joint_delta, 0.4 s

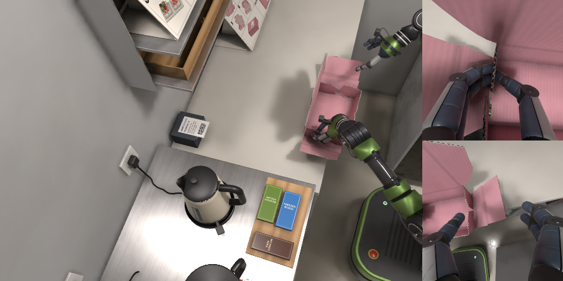R joints 48 -1 124 61 -113 63, 457 -414 172, 63 -5 -77, -8 -100 0, 100, tips 0 -59 145, 12 58 147, -12 57 147. L joints -38 6 96 15 -53 114, 543 -101 47, 57 3 -82, 5 -100 0, 0, tips 0 8 143, 12 -6 145, -12 -6 146. Torso joints 624. Base. Camera 471 605 1386, 30 -36 -88, -91 -38 -16

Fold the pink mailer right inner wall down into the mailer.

R595599292475502315501t500500501i500500500m500500500 L502501490505501497500t500480489i500519491m500521488 B500500500
